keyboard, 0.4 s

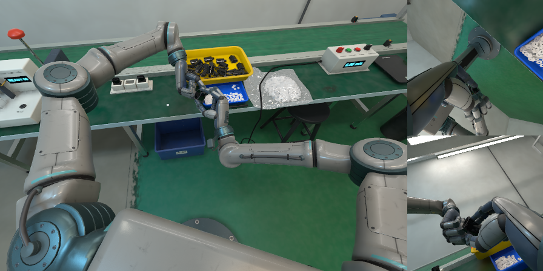R -7 413 431, -74 1 68, 50 -66 56, 29, tips 15 25 122, 23 69 123, 6 69 123, -8 29 64, -17 31 57. L 0 427 450, 87 34 -36, 49 -67 56, 0, tips 16 -38 121, 15 -68 123, 7 -33 71, -8 -29 65, -18 -30 57. Camera 572, 0 84 54, 100 0 0

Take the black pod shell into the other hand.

R> x15 L> z12 thumb 0 6 1 index 0 3 1 middle 0 -2 7 ring -1 -1 8 little 0 -1 8
